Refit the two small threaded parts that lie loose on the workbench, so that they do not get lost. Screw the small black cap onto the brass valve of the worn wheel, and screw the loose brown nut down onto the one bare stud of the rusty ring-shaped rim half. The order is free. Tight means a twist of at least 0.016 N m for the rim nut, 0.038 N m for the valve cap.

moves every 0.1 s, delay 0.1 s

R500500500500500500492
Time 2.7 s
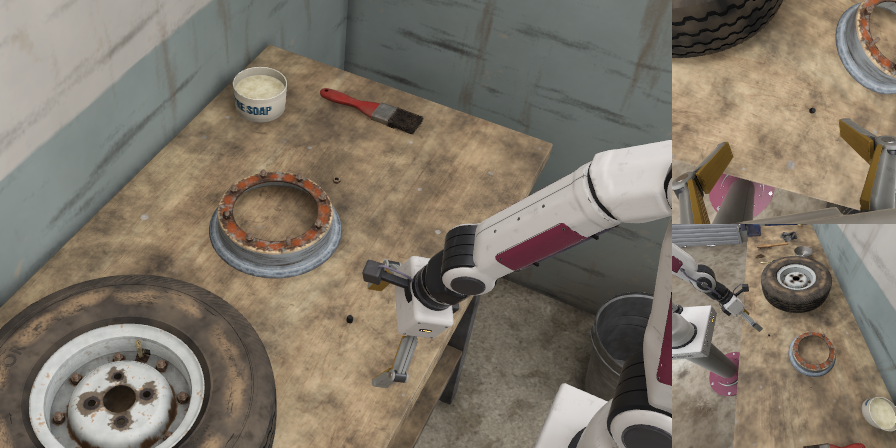C546 R528778455464590524497473596144

R500500506499501500500
R500499516498503499482
R500499527496505498500
R499499534494507498491
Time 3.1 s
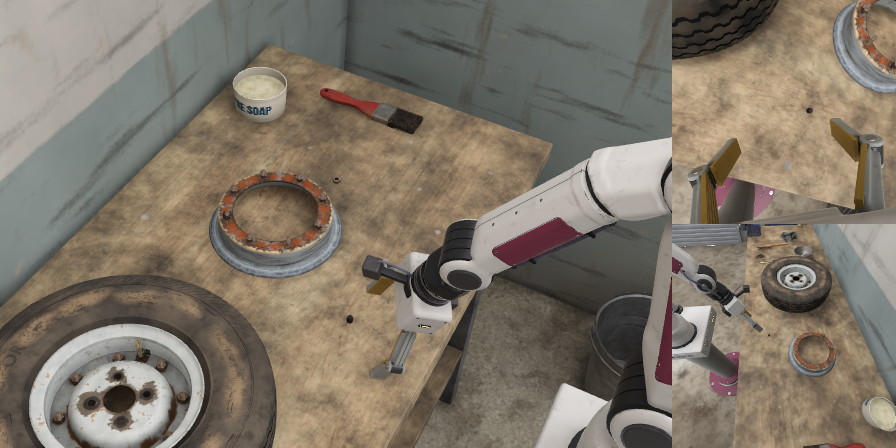C546 R528778459466591523499475597126

R500499538493508499500
R500499540492508501491
R501498540492507503500
R501498540492506505491
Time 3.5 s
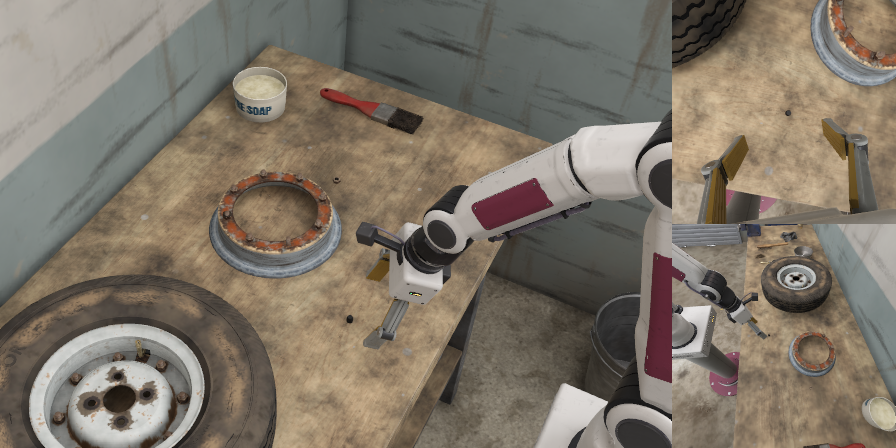C546 R527777471468593518507484598108

R502498539492506506500
R502499539492506508491
R502499538492505509500
R502499538493505511491
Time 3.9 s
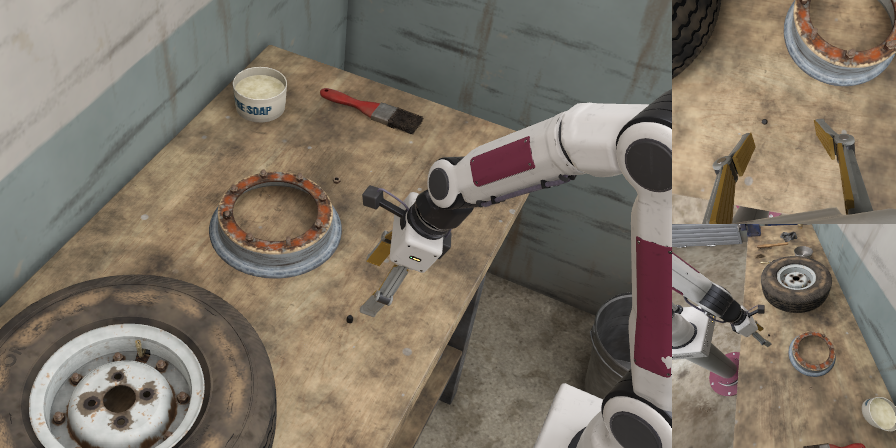C546 R527777484462592511514494599089

R503499537494504513500
R503499536495504514491
R503499535496504515500
R503498534498505516491
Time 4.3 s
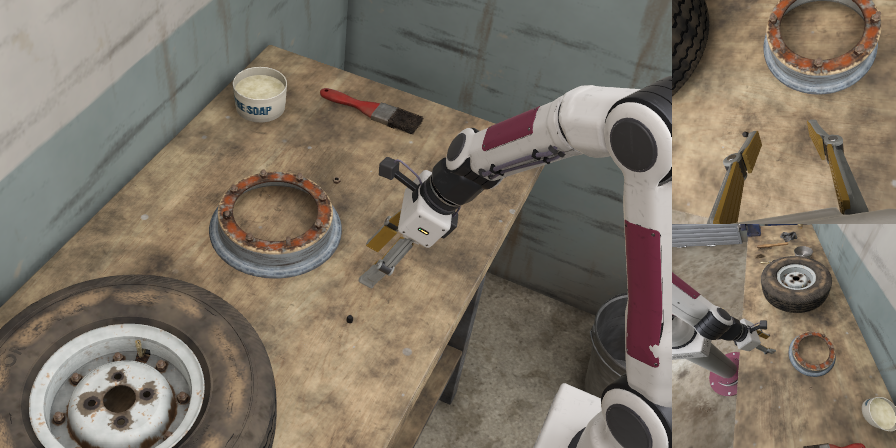C546 R528777495449586506519504598070

R503498534500505516500
R504499534501505517491
R504499533503505517500
R504500533505505517491
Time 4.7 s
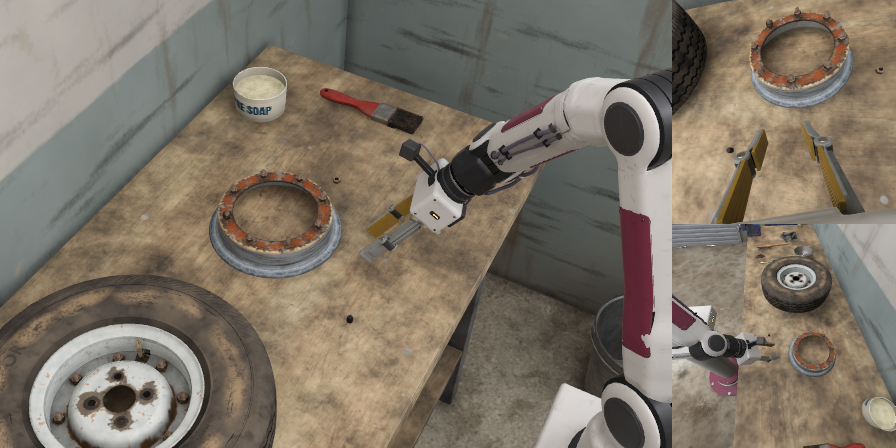C546 R529776506435576509523509597052

R503499532507506516500
R503499533509507515494
R503499534510507513500
R503500535510507510500
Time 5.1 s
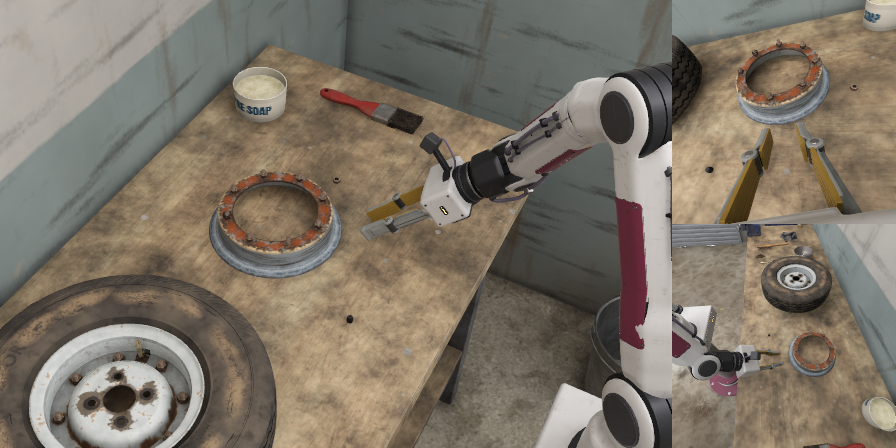C546 R529776518423561520529505596036

R503500542508505507500
R502499551505503505500
R501498561
R501498565501501501500
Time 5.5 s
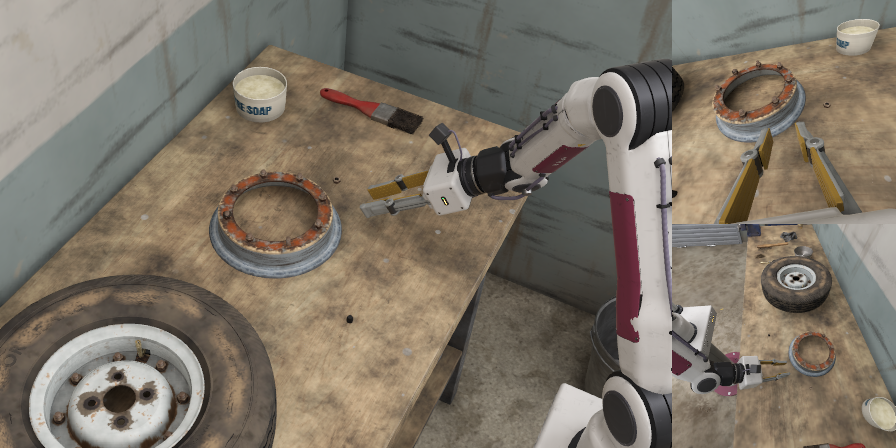C546 R530776534421556525532501595036

R501498561501501500500
R501499551
R501499535
hold
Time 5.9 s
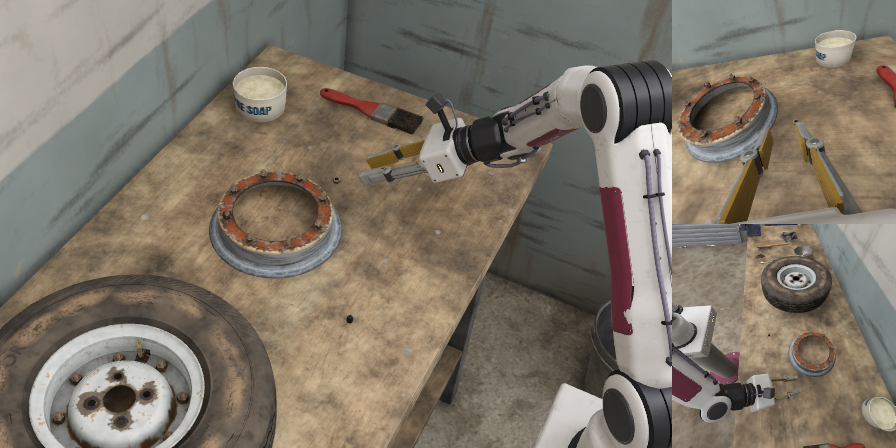C546 R529775549421556526532501595036

R500499508
hold
hold
hold
